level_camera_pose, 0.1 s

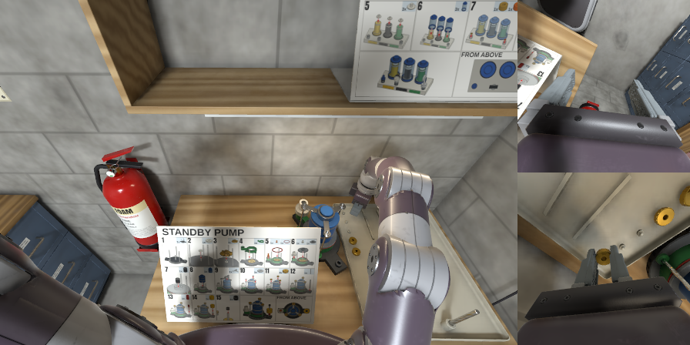R 373 711 533, 0 100 1, -56 1 -83, 24. L -384 591 117, 1 100 0, -96 1 -28, 94. Base. Camera 769, 0 69 72, 100 0 0
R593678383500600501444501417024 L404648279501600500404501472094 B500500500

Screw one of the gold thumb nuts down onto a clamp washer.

R592669378499600501471501404000
